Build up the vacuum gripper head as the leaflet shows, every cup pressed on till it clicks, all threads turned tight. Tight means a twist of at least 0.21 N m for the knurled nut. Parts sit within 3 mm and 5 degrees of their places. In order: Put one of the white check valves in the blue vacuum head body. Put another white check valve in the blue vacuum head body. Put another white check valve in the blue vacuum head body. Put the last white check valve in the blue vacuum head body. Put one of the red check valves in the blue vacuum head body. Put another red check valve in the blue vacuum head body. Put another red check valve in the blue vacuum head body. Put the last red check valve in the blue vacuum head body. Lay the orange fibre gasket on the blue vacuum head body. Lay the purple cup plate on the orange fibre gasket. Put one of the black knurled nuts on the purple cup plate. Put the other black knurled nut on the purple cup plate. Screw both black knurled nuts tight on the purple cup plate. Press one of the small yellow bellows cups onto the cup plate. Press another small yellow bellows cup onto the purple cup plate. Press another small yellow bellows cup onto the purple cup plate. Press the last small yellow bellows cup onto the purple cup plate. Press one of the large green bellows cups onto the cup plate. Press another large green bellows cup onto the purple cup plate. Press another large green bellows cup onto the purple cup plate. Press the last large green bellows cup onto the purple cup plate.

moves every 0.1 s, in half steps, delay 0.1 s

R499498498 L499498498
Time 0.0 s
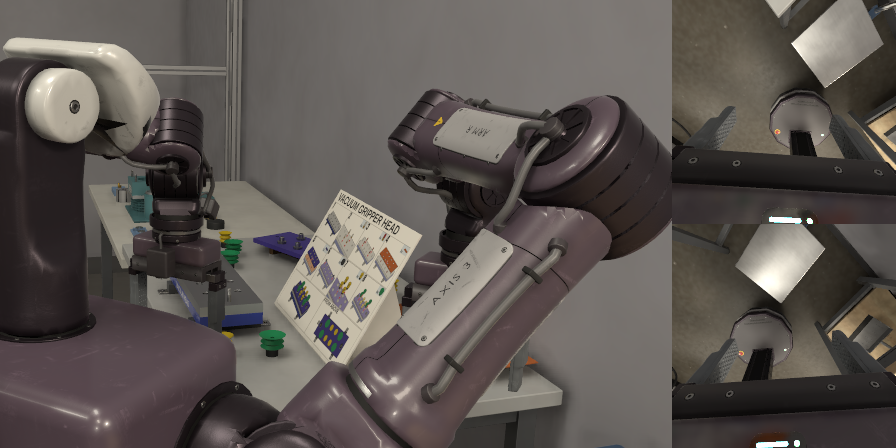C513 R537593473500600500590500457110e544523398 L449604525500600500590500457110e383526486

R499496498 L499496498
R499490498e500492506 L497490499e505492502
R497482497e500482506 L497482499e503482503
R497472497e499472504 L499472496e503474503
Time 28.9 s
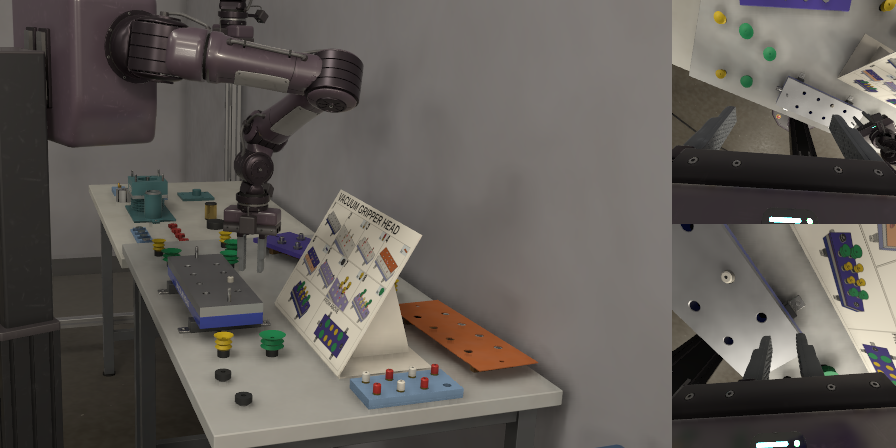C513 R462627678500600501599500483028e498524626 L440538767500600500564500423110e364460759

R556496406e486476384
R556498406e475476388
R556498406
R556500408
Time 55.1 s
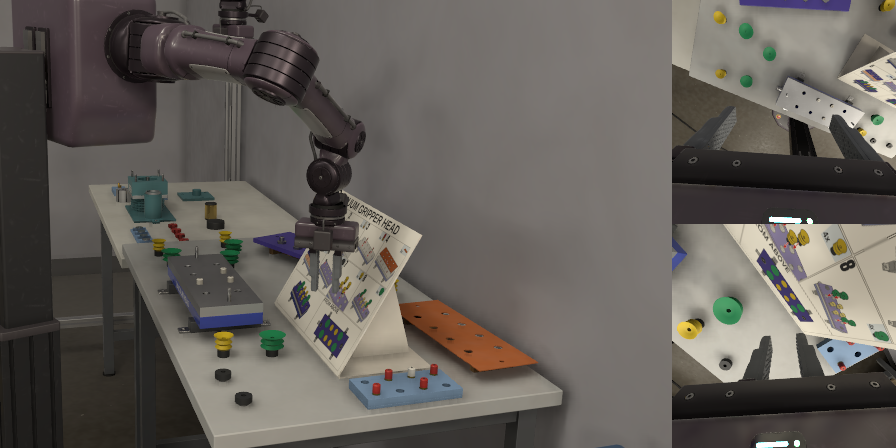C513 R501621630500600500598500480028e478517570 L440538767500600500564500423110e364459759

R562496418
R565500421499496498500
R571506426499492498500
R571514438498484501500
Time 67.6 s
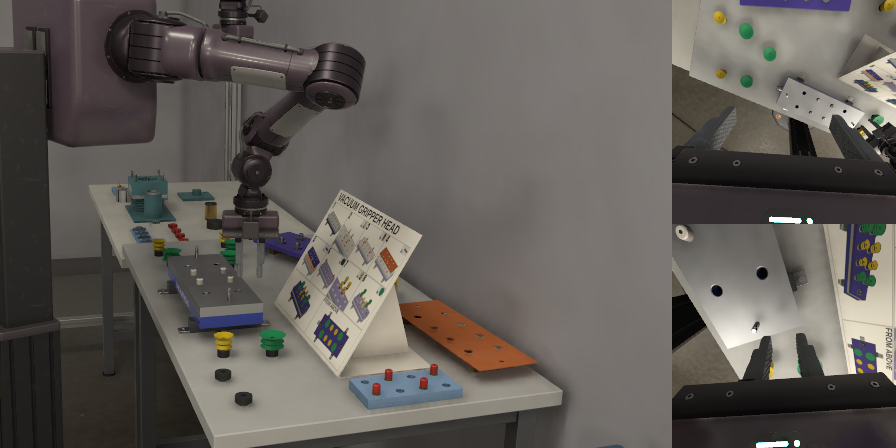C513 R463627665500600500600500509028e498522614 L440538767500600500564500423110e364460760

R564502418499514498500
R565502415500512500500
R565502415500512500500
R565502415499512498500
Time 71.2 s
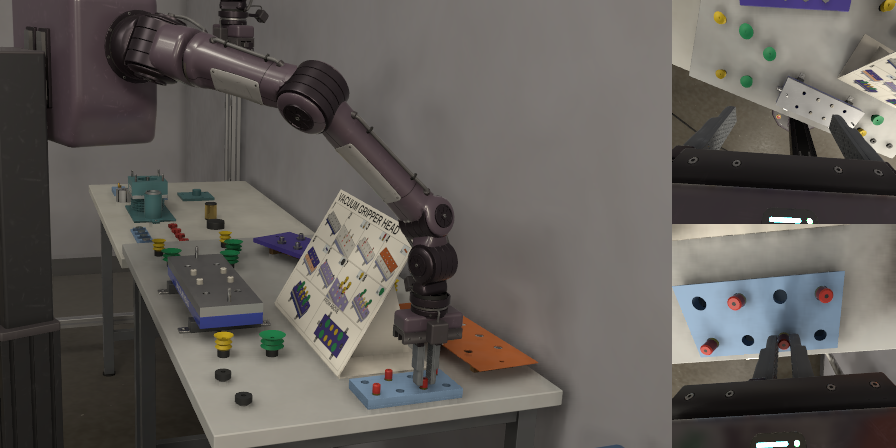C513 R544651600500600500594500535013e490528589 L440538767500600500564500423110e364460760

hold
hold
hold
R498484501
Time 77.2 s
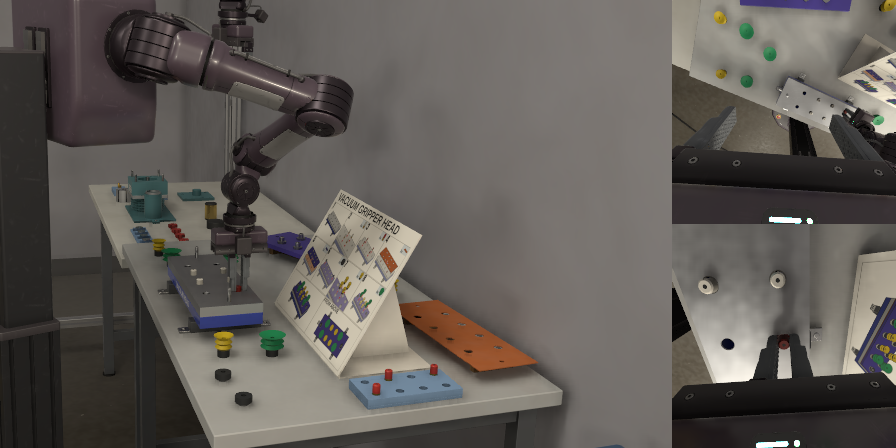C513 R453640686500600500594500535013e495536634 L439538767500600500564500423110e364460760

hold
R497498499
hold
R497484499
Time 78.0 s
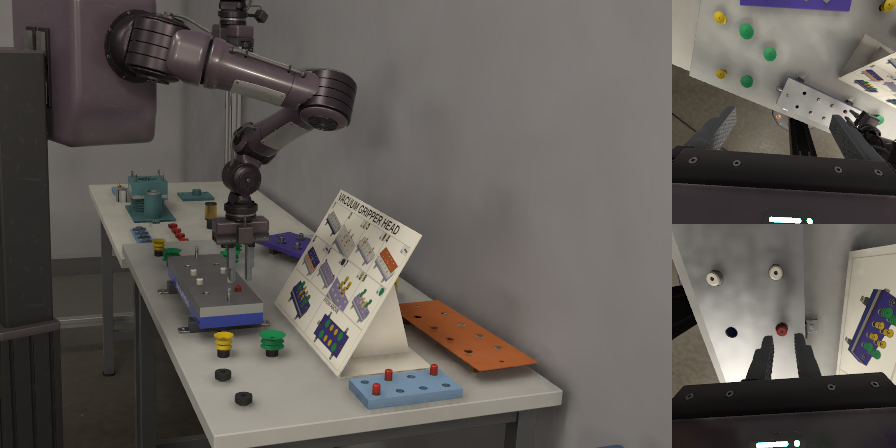C513 R455633683501600500594500534024e496533632 L439538767500600500564500423110e364460760

R555478421500508500500
R559486411500510500500e498464388
R559488411500512500500
R560492413500510500500
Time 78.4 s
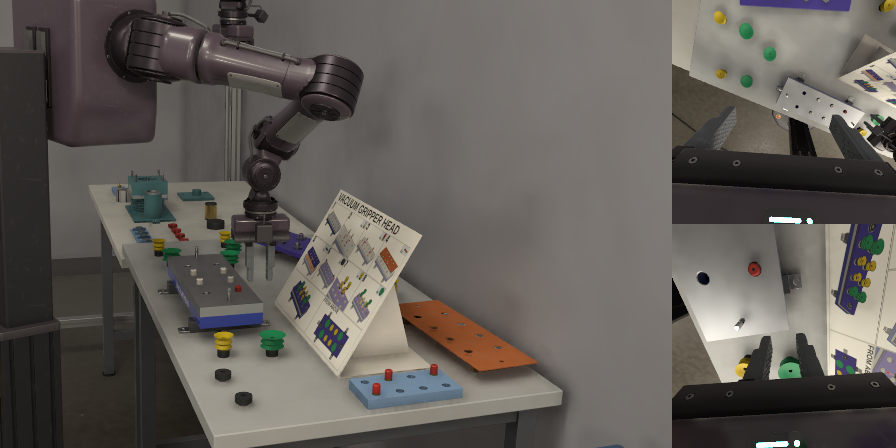C513 R468628666500600500596500527028e497526611 L440538767500600500564500423110e364460760

R560496413500510500500
R560496413500512500500
R560496413500510500500
R560498413499510498500
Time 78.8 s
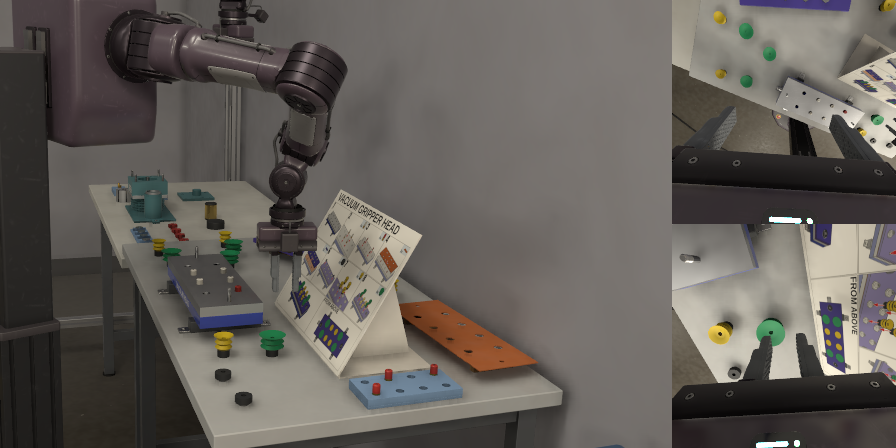C513 R482627647500600500598500519028e489521585 L440538767500600500564500423110e364460760

R560500413499510498500
R561500415500510500500
R561500416500510500500
R563500416498508501500
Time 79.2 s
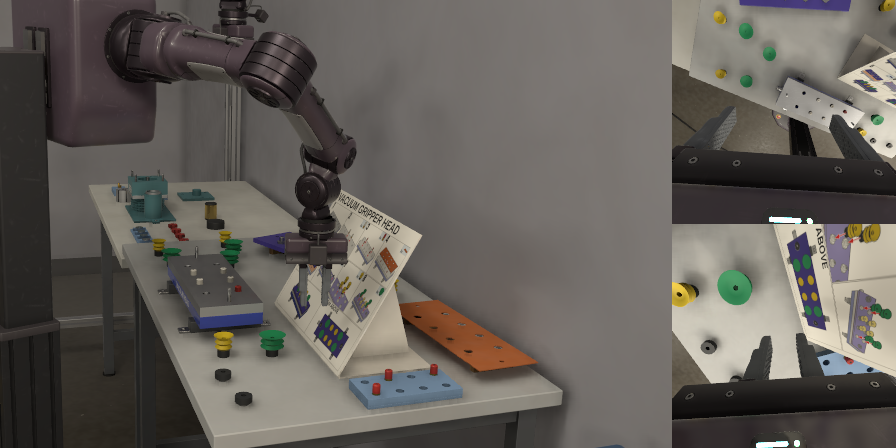C513 R496628627500600500599500511028e477517569 L440538767500600500564500423110e364460760

R563502416498506501500
R567504421499504498500
R570506424
R567510438499496498500
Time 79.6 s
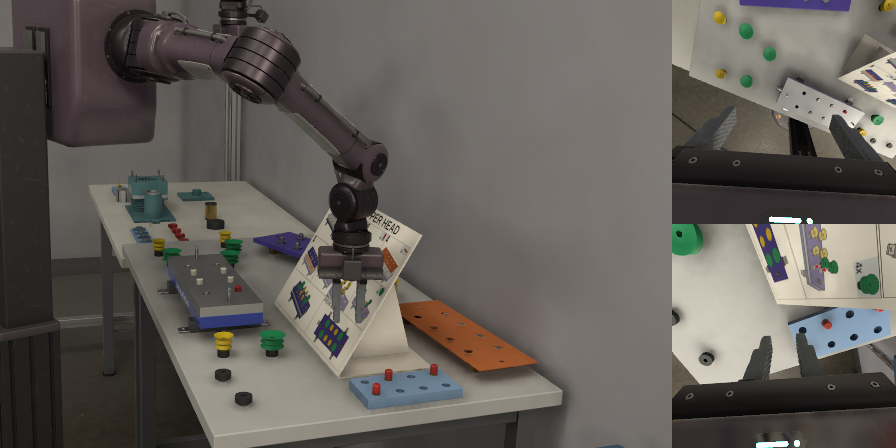C513 R512629609500600500600500507028e471516564 L440538767500600500564500423110e364460760

R559514458500488500500
R549518489500478500500
R538524518499472498500
R527530529499472498500
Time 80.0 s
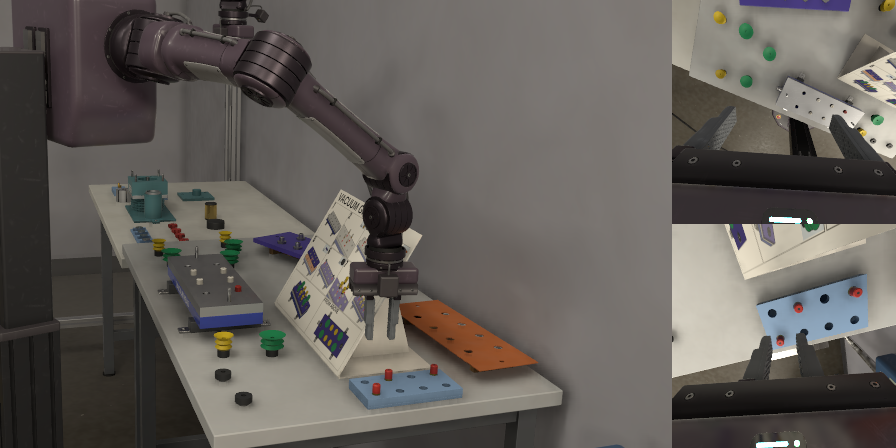C513 R525633602500600500598500519028e475517567 L440538767500600500564500423110e364460760

R522532526499474498500e541510543
R512522517499484498500
hold
R495500498
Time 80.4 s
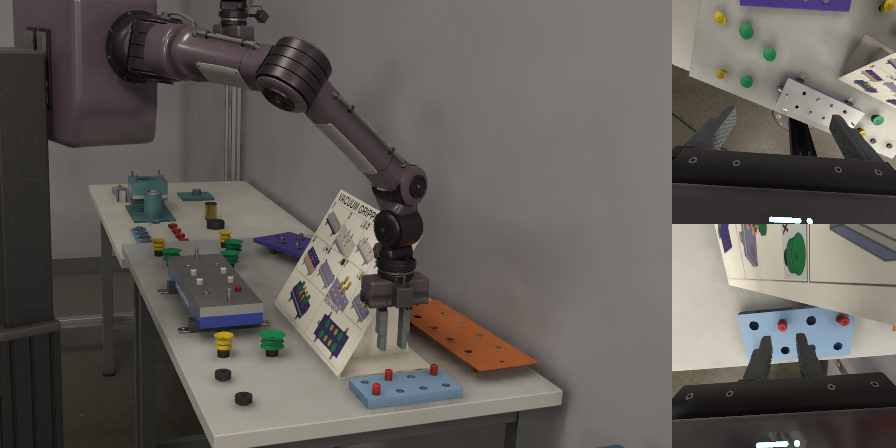C513 R529639607500600500594500534028e482519575 L440538767500600500564500423110e364460760

R496498499500500500500
hold
R498498501
hold
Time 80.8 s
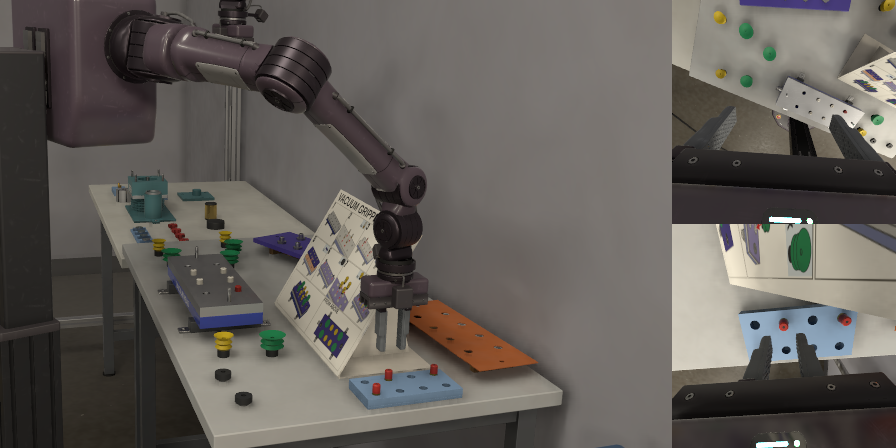C513 R529639607500600500594500534028e483519575 L440538767500600500564500423110e364460760

R496506501
R496532501500498500500
R496554499
R496552499
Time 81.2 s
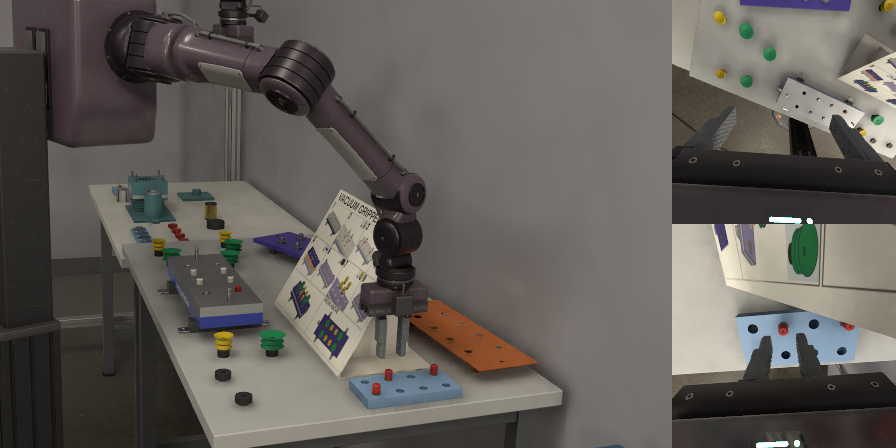C513 R529644607500600500594500535028e484520577 L440538767500600500564500423110e364460760

R496536501
R496518501
hold
hold
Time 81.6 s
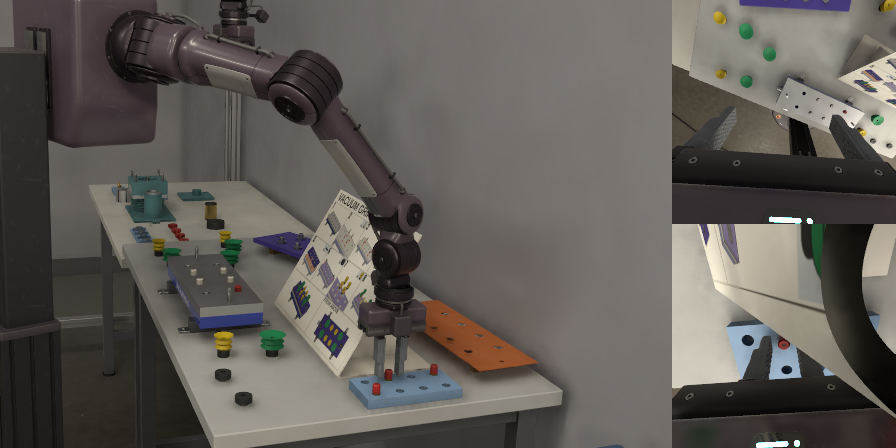C513 R529652607500600500594500535028e487524582 L440538767500600500564500423110e364460760

R498496501500500500480
hold
R498498501
hold
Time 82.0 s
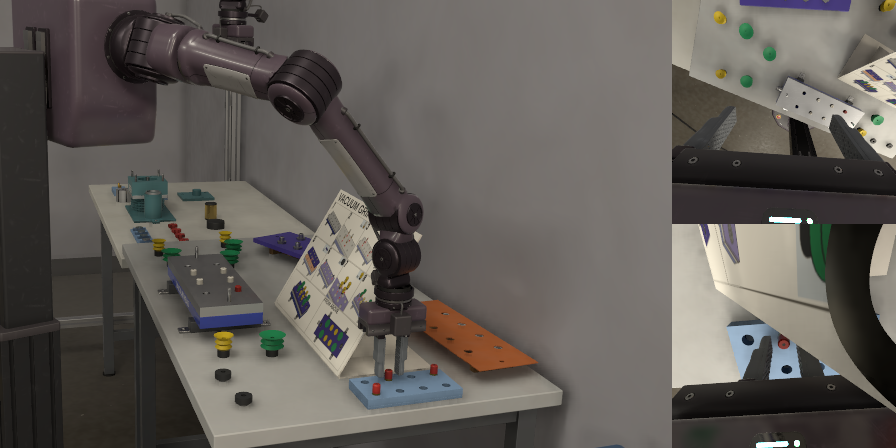C513 R529651607500600500594500535022e487524582 L440538767500600500564500423110e364460760

hold
hold
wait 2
R496484501
R496470501
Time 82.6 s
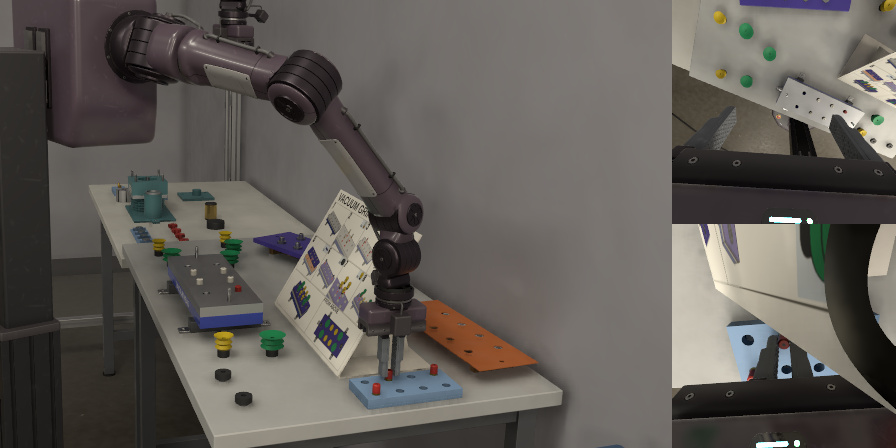C513 R529651607500600500594500535013e487524582 L440538767500600500564500423110e364460760

R498458501
R497452497500502500500
R490450491500510500500
R482454485500518500500
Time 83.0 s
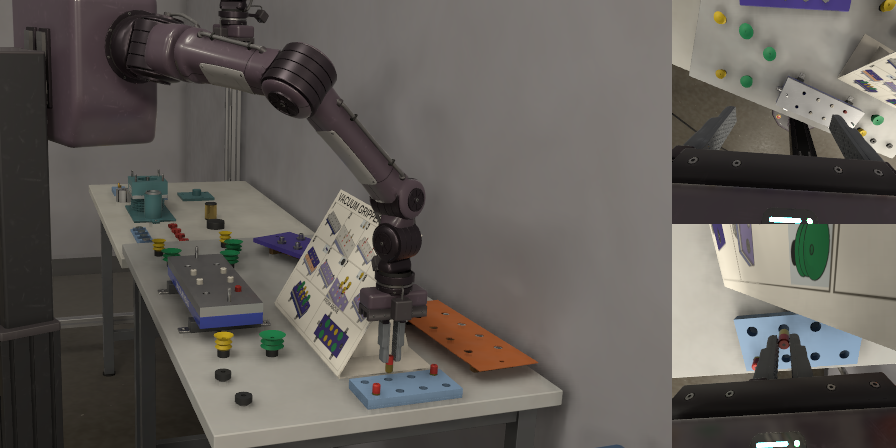C513 R529643607500600500594500534013e484521577 L440538767500600500564500423110e364460760

R476462479500526500500
R469470479500532500500
R456476495500528500500
R444476516500520500500
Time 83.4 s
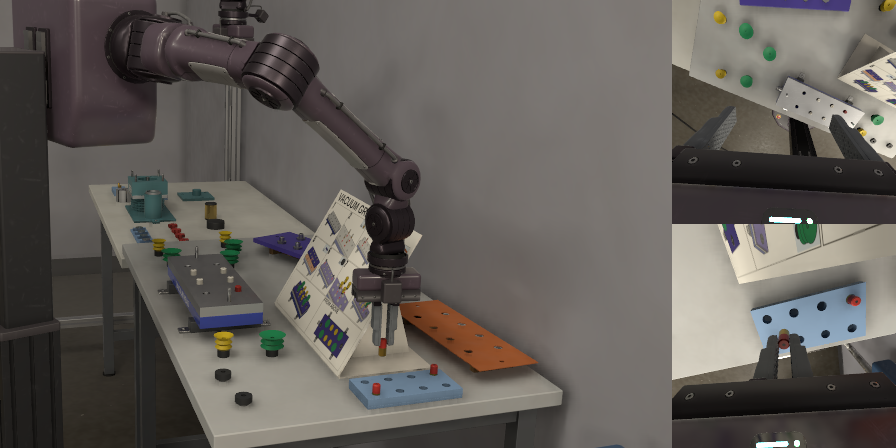C513 R524635603500600500599500516013e477518569 L440538767500600500564500423110e364460760

R429476540500510500500
R418478557500504500500
R415480566500500500500
R417482570500496500500
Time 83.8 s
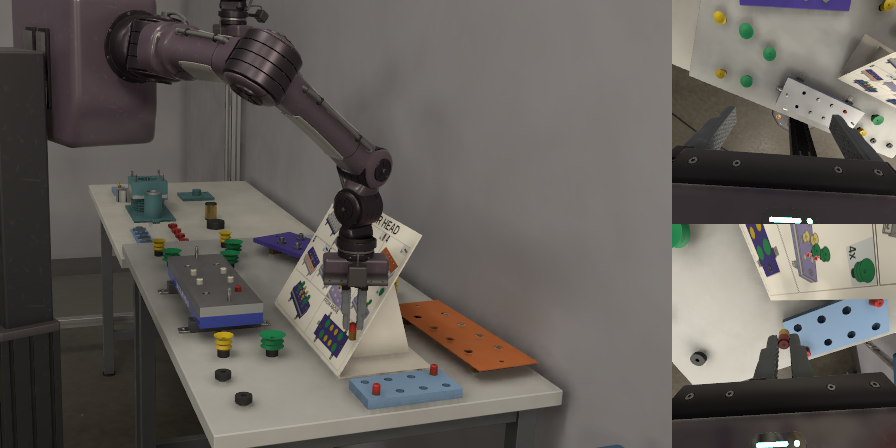C513 R510630611501600500600499506013e471516564 L440538767500600500564500423110e364460760

R419484571501494502500
R420486573501492502500
R422486573500492500500
R421486575500490500500
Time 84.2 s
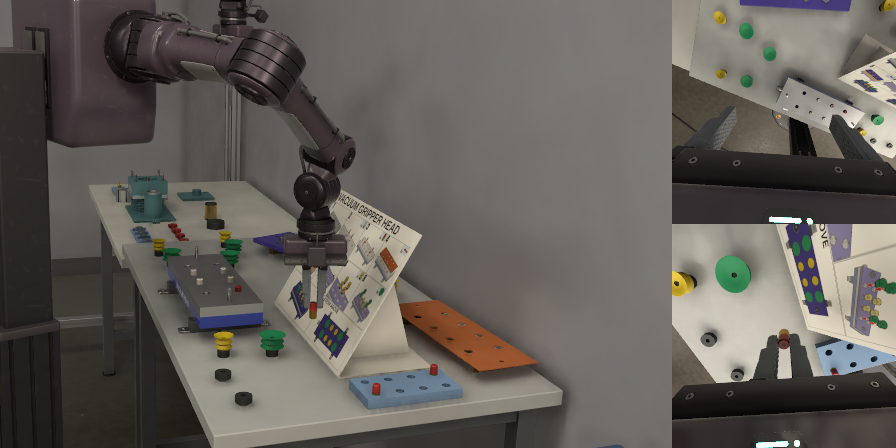C513 R492627626500600500599500510013e474517566 L440538767500600500564500423110e364460760

R421486575500490500500e555510559
R421486575500490500500e561508576
R425488576500490500500
R421492575499488503500
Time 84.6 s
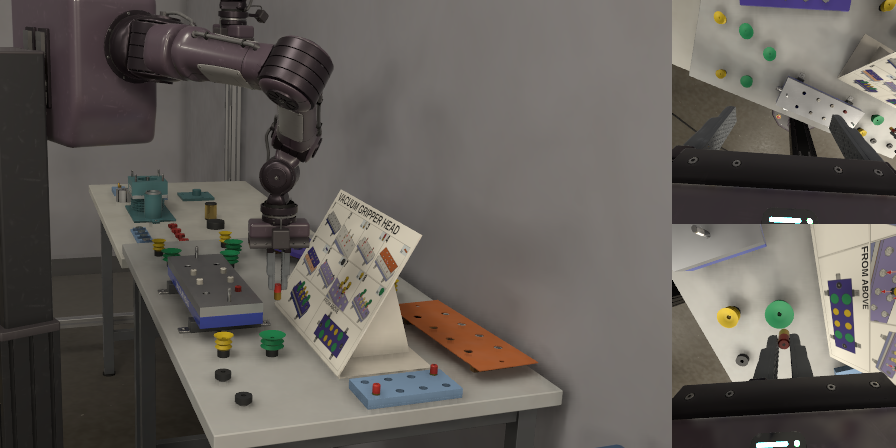C513 R475624643501600500598499518013e485519579 L440538767500600500564500423110e364460759

R421494575501488502500
R421496575500490500500
R423500574500490500500e528528639
R423506574500490500500e513528642
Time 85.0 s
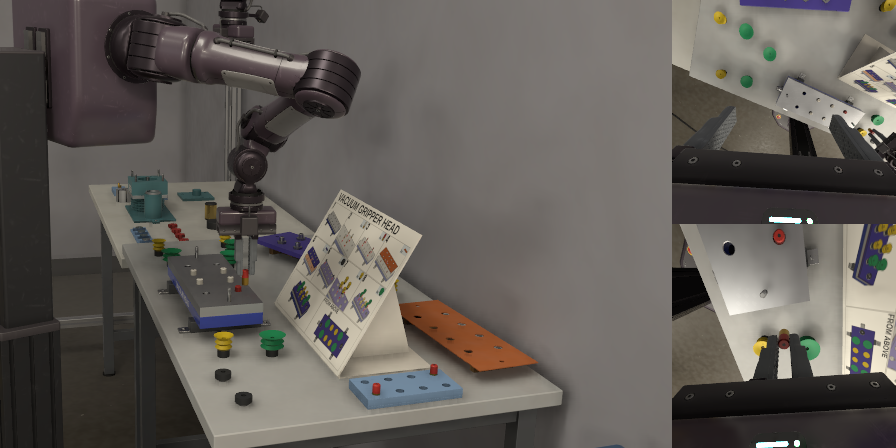C513 R457623660500600500597500526013e496525605 L440538767500600500564500423110e364460759

R424518574500490500500e496534637
R429530568501490502500e479540620
R447542549503494501500
R469546526502496499500
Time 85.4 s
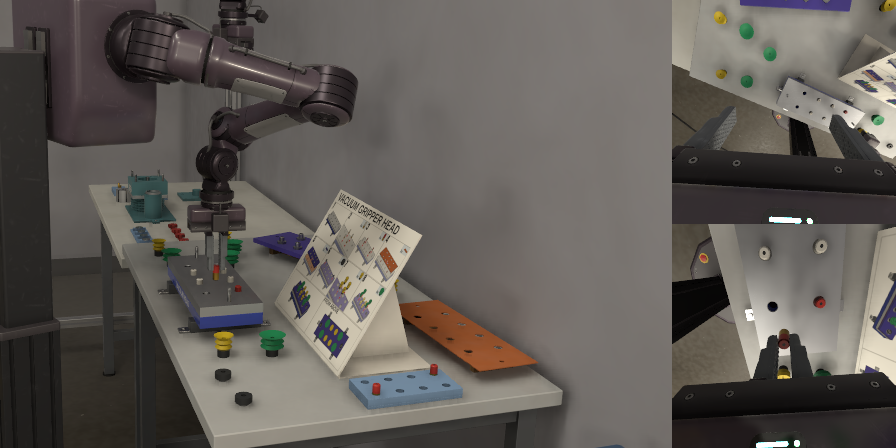C513 R441627676500600499594500534013e496533635 L439538767500600500564500423110e364460760

R487528507
R497508499
hold
hold
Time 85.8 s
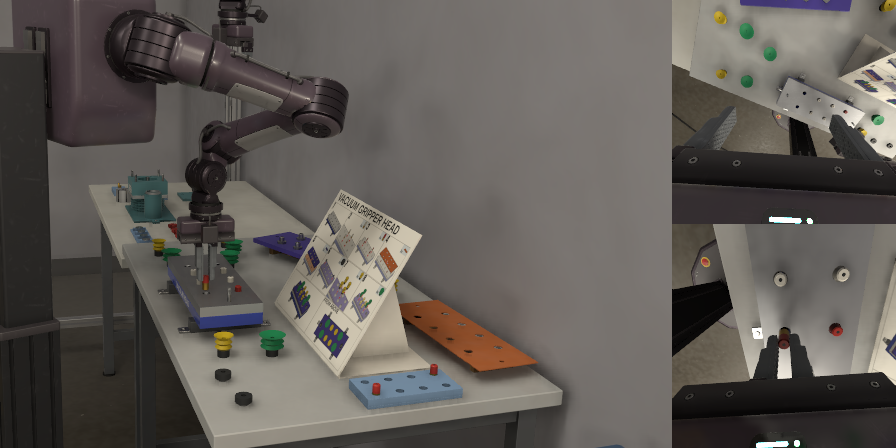C513 R437633680500600500594500535013e493538640 L439538767500600500564500423110e364460760

hold
hold
hold
R501500497
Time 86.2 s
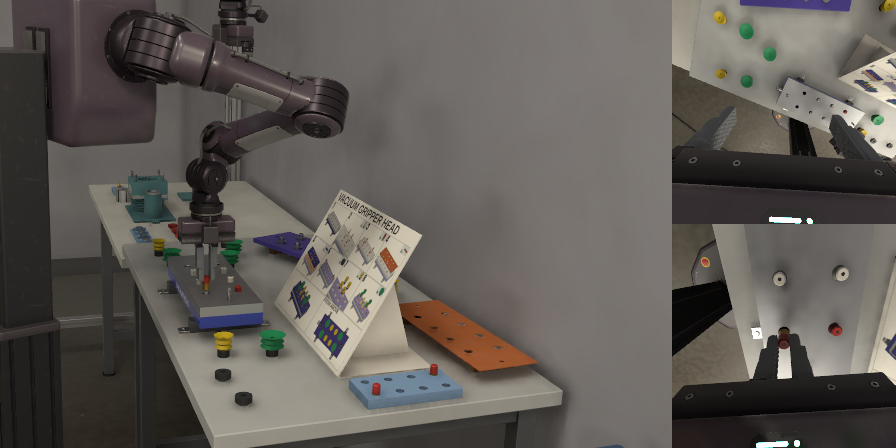C513 R437633680500600500594500535013e493538640 L439538767500600500564500423110e364460760

hold
hold
hold
hold
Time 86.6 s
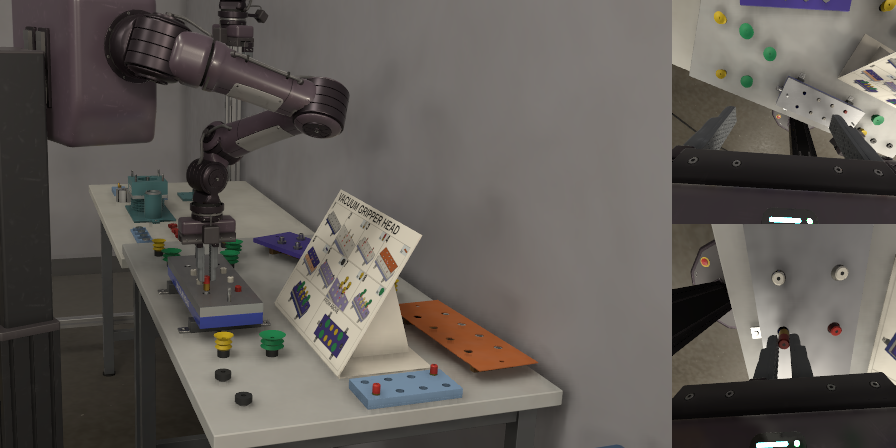C513 R438634680500600500594500535013e493538640 L439538767500600500564500423110e364460760

hold
R497500497
R497504497
R499508496
R499510498
R497510499
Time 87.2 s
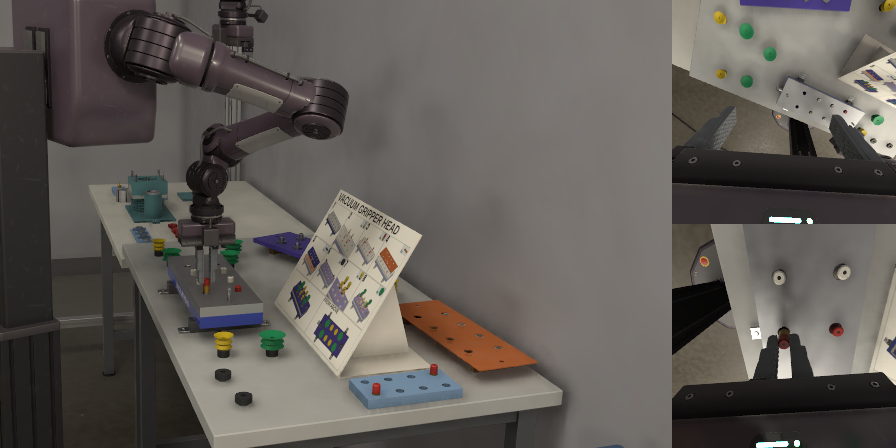C513 R438635680500600500594500535013e493538640 L439538767500600500564500423110e364460760

R497510499
R499510498
R499510498
R499510498
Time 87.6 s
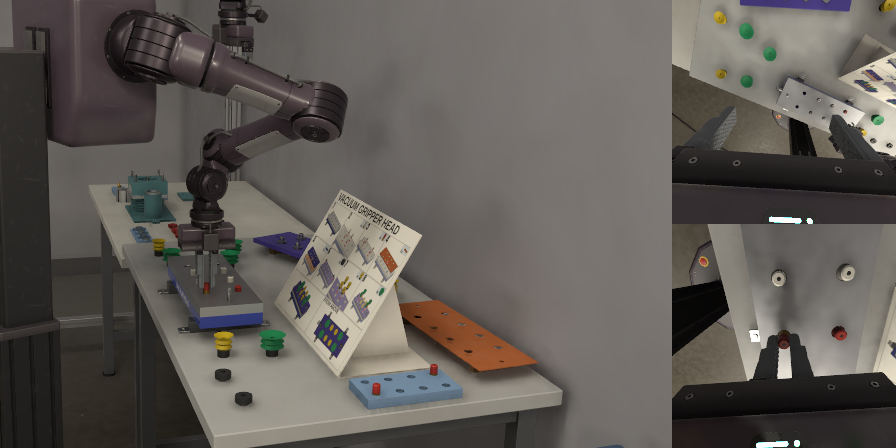C513 R437637680500600500594500535013e492539640 L439538767500600500564500423110e364460760

R499510498
R499510498
R499508498
R499504498
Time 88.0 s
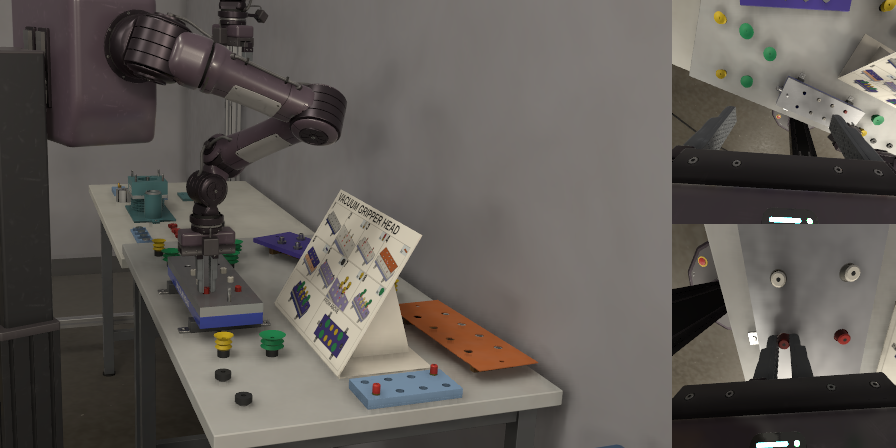C513 R437640680500600500594500535013e492541639 L439538767500600500564500423110e364460760

hold
hold
R499502498500500500511
hold
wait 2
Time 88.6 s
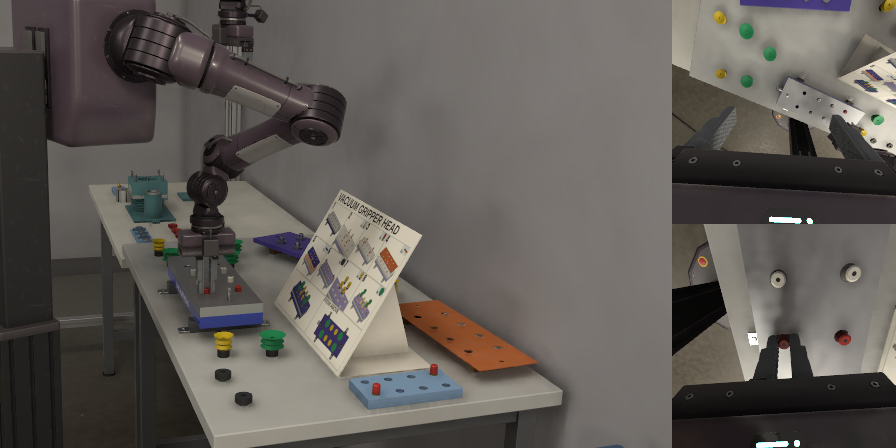C513 R438640680500600500594500535018e492541639 L439538767500600500564500423110e364460760

R497500497
hold
R497488499
R497470499
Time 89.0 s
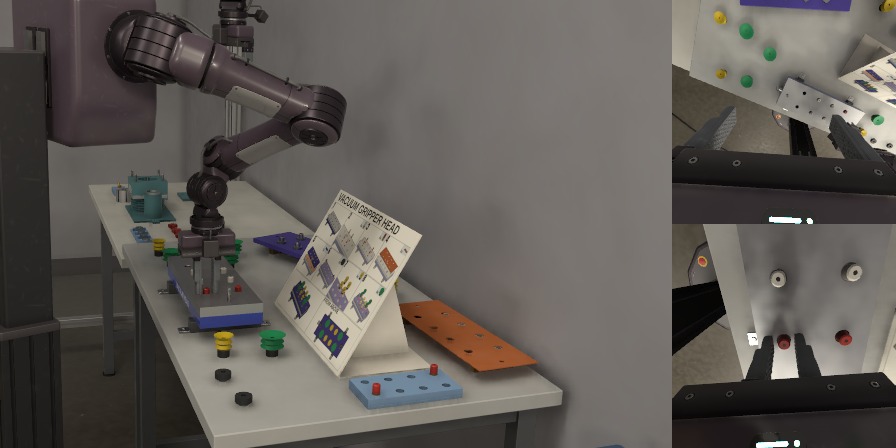C513 R437640679500600500594500535024e492541639 L439538767500600500564500423110e364460760

R507454489
R521446476e522460467
R541452455500500500504e526452436
R559468434500500500500e522454396
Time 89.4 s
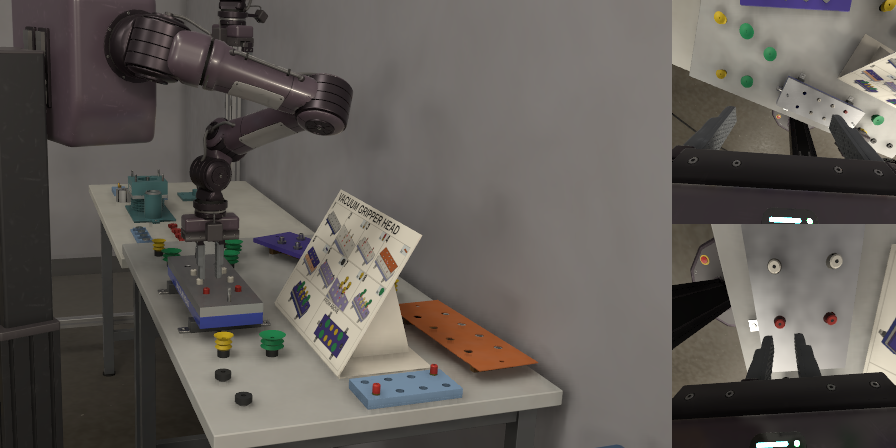C513 R441630676500600500594500535024e495536636 L439538767500600500564500423110e364460760

R570482422e511458371
R573492419e496462363
R575498418e479464365
R574502421
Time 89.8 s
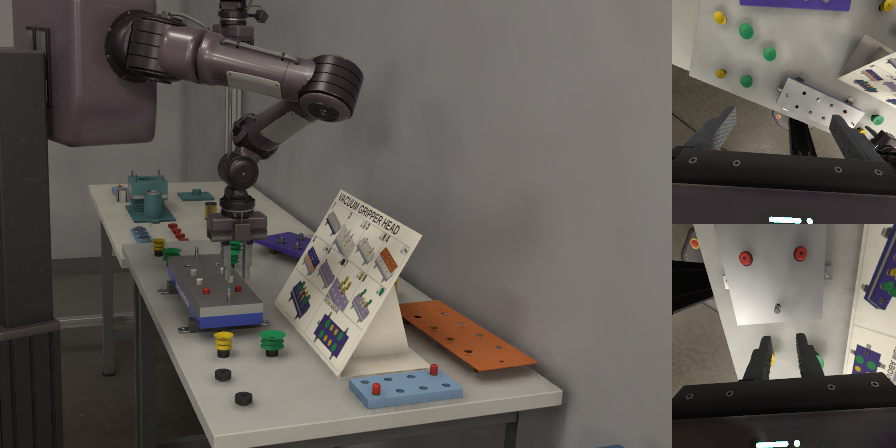C513 R457627659500600500594500535028e497526609 L440538767500600500564500423110e364460760

R572504423
R572508421
R574510421
R574510422
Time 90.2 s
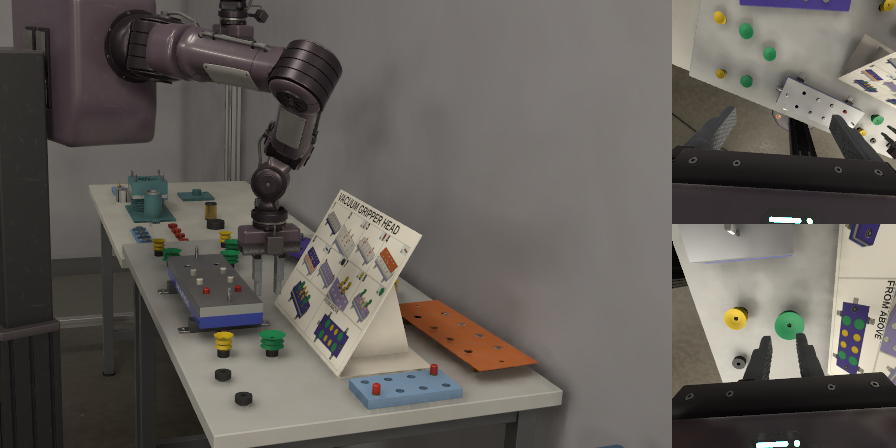C513 R474628642500600500594500535028e487520582 L440538767500600500564500423110e364460760

R574510422
R572512421
R572512421
R570512424500502500500
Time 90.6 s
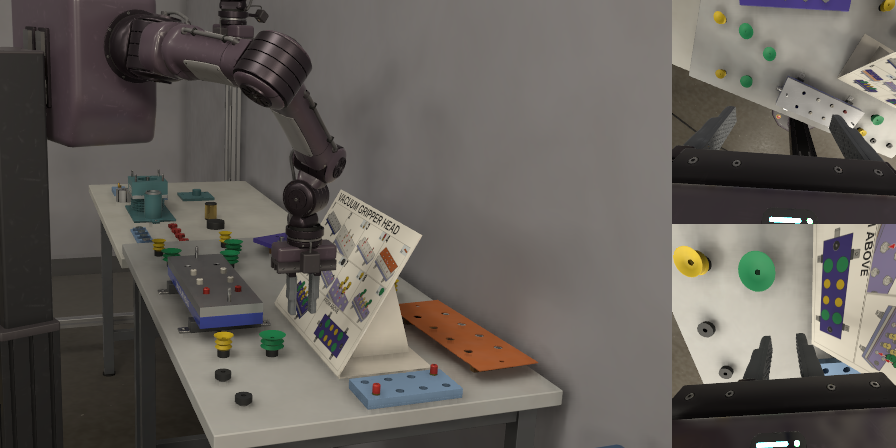C513 R491631624500600500594500535028e475517567 L440538767500600500564500423110e364460760

R570512424
R572512423
R572512421499500498500
R570514424
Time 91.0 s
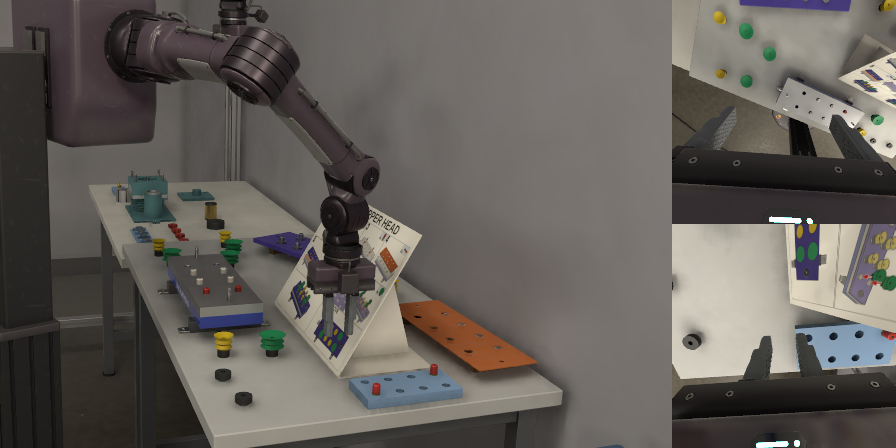C513 R508634607499600500594500534028e471516564 L440538767500600500564500423110e364460760

R566516430
R555518440
R536514459
R513504483
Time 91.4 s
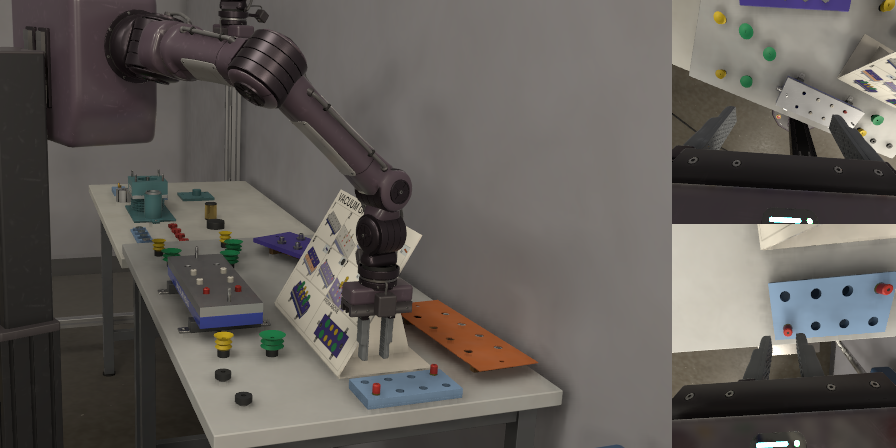C513 R522638592500600500594500534028e473517566 L440538767500600500564500423110e364460760

R499498496
hold
hold
hold
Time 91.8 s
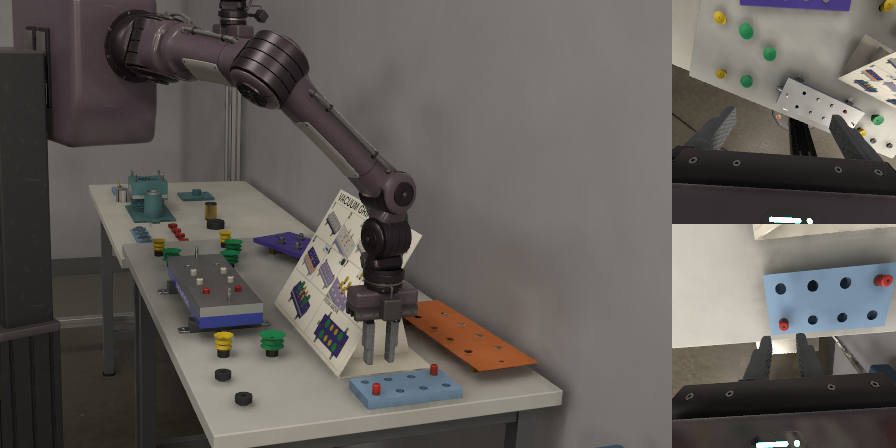C513 R523639591500600500594500534028e474517566 L440538767500600500564500423110e364460760

hold
R496498501
hold
hold
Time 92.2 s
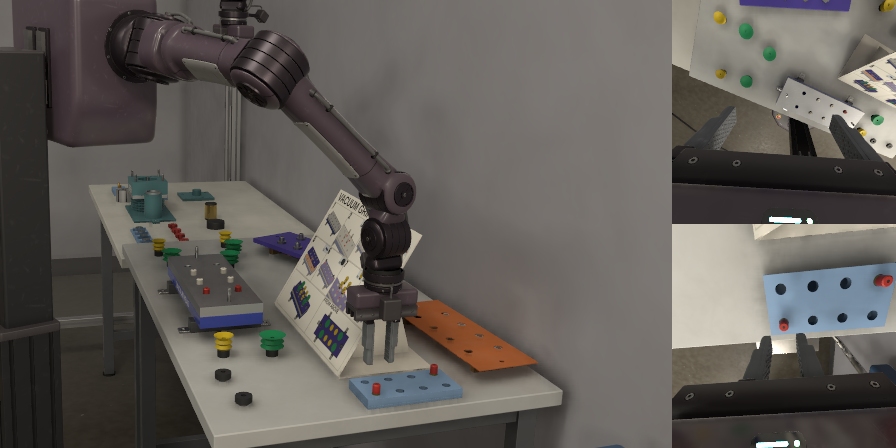C513 R523639591500600500594500534028e474517566 L440538767500600500564500423110e364460760

hold
R496528501
R496556501
R499556503
R498542501
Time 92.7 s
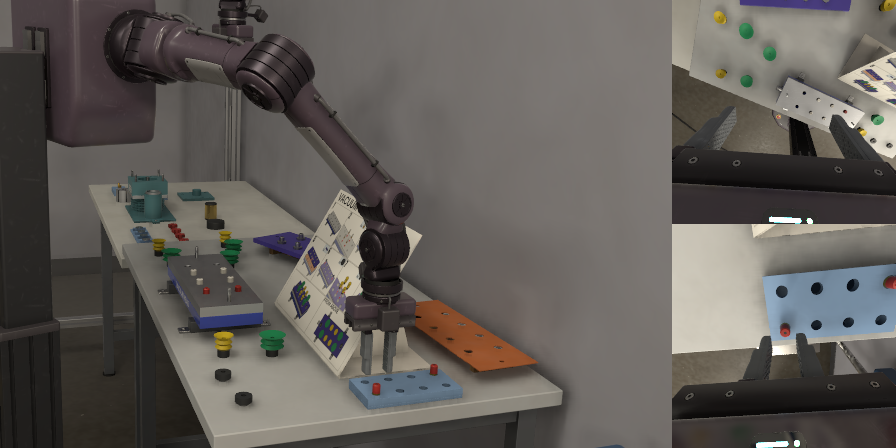C513 R522645592500600500594500534028e477519570 L439538767500600500564500423110e364460760

R496520501
R496504499
hold
R496496499500498500480
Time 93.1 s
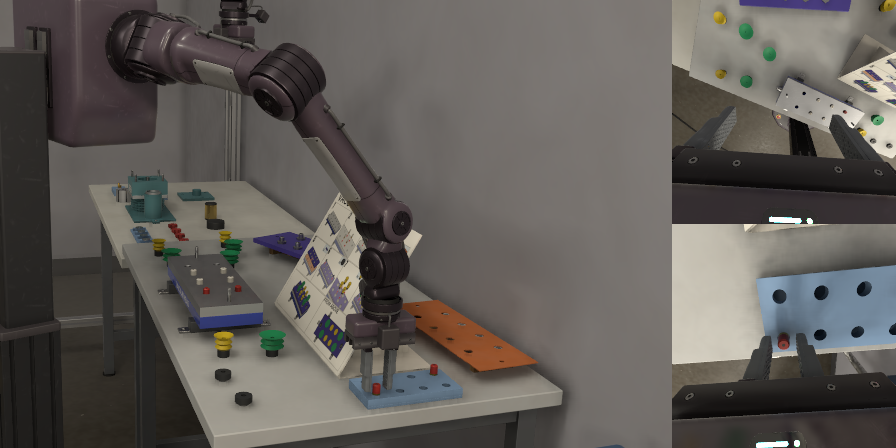C513 R523651592500600500594500534028e480522573 L440538767500600500564500423110e364460760

hold
hold
hold
hold
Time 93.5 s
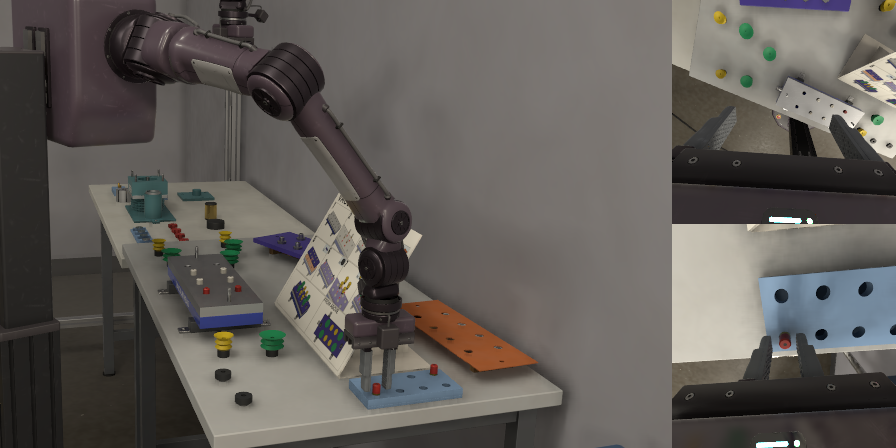C513 R522651592500600500594500535028e480522573 L440538767500600500564500423110e364460760

hold
hold
hold
hold
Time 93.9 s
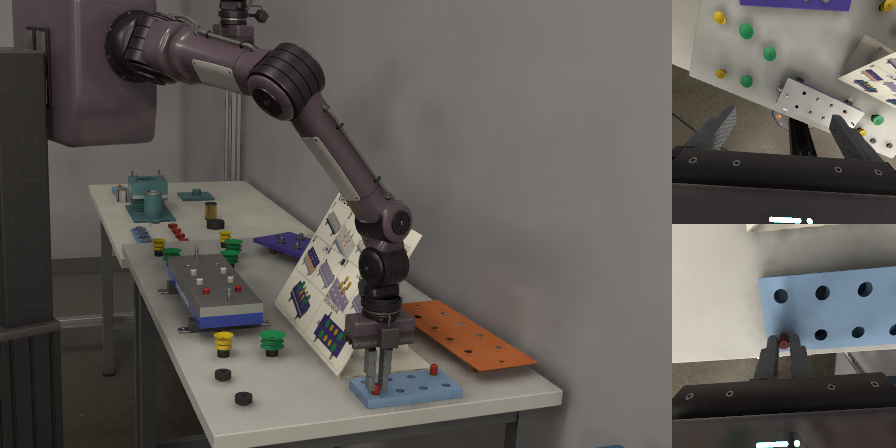C513 R522651592500600500594500535013e480522573 L440538767500600500564500423110e364460760

hold
R498486501
R498470501
R496458499
R493452505
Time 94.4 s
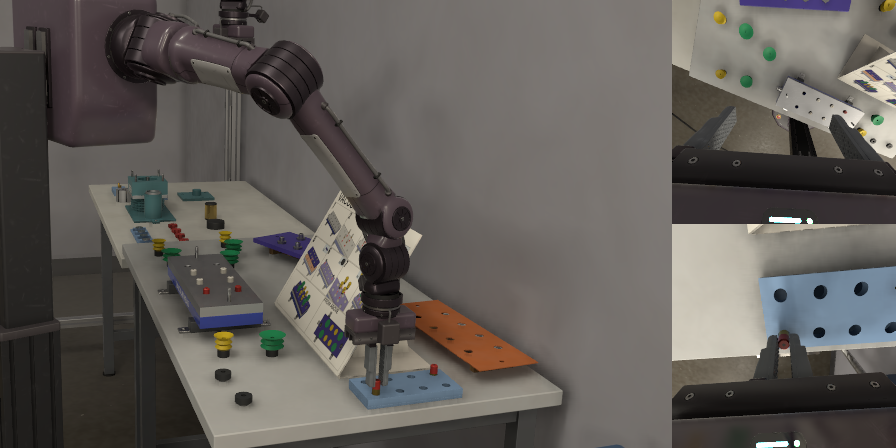C513 R523648592500600500594500535013e479520571 L440538767500600500564500423110e364460760

R478454523
R459462546
R443468565
R435472579
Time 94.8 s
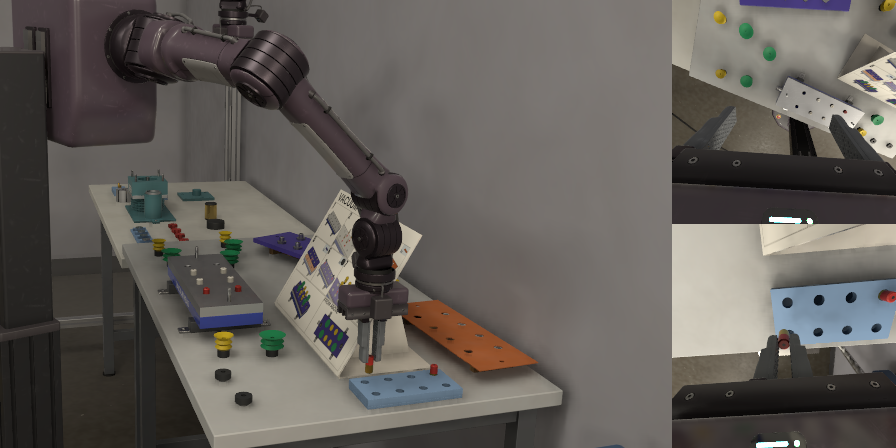C513 R518639597500600500594500535013e474517566 L440538767500600500564500423110e364460760

R432474582
R429476581
R431478580500502500500
R430480583
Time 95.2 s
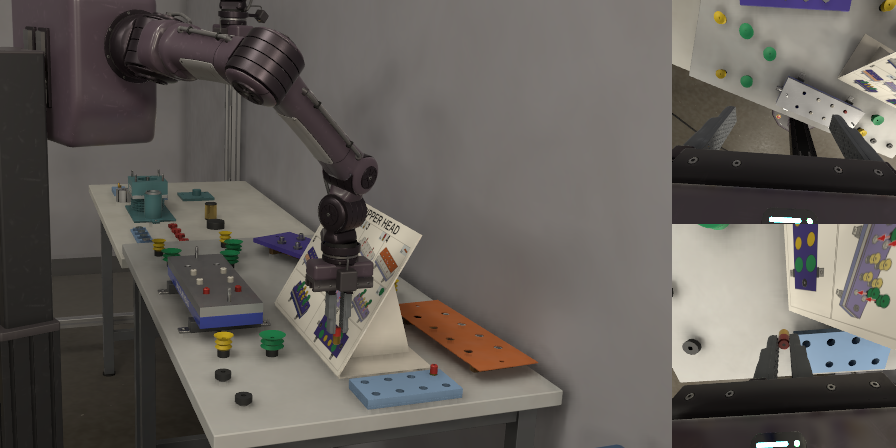C513 R503633615500600500594500535013e473516565 L440538767500600500564500423110e364460760

R430480583
R430482583
R430482583e549512553
R432482582e551514567
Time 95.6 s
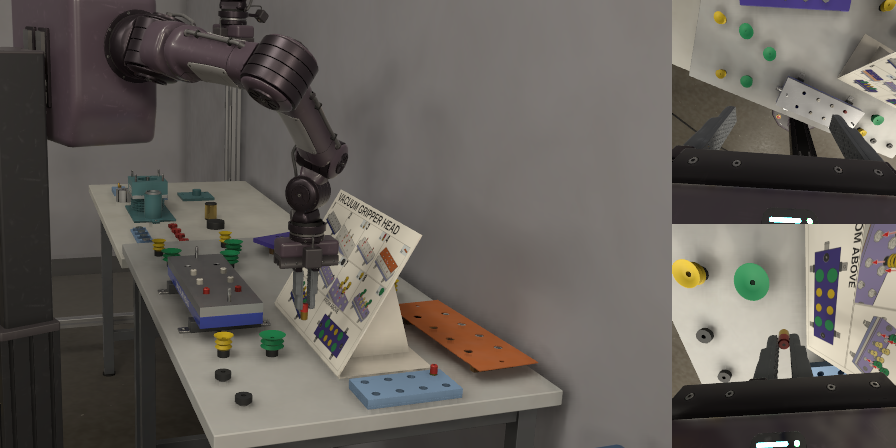C513 R488629633500600500594500534013e479519571 L440538767500600500564500423110e364460760

R435482585e554520579
R430486584e553524589
R435486587e550522605
R436486589
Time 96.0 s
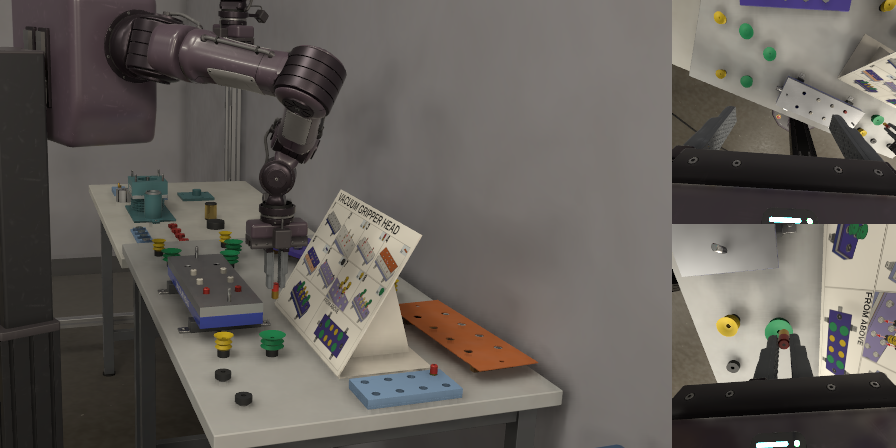C513 R473626652500600500594500534013e490523588 L440538767500600500564500423110e364460760

R439488590
R441490591
R444492592e512506634
R446494594e502494635
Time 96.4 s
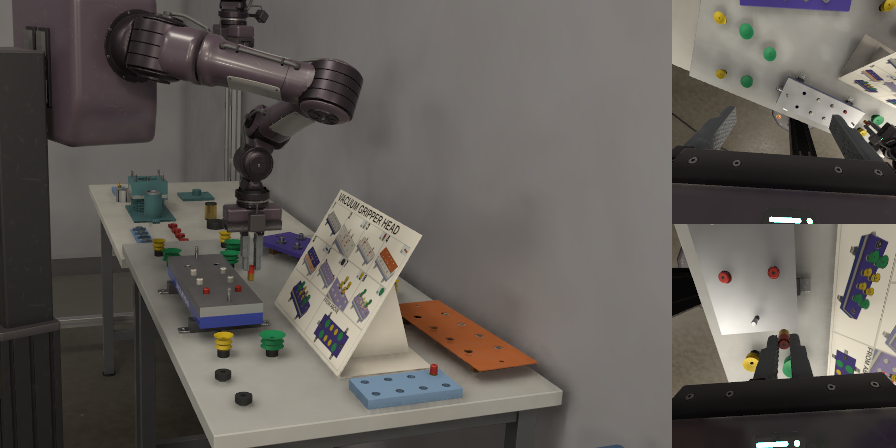C513 R460623672500600500594500534013e497528614 L440538767500600500564500423110e364459760

R450496597e488486634
R452500598e477486625
R459504600e467498610
R463506598
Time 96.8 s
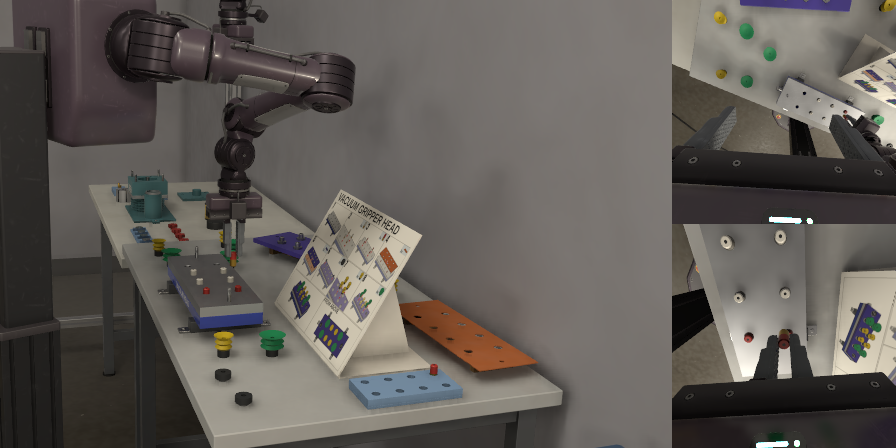C513 R449623693500600500594500534013e495526644 L439538767500600500564500423110e364459760

R465508599
R467512599
R469518598
R469524592
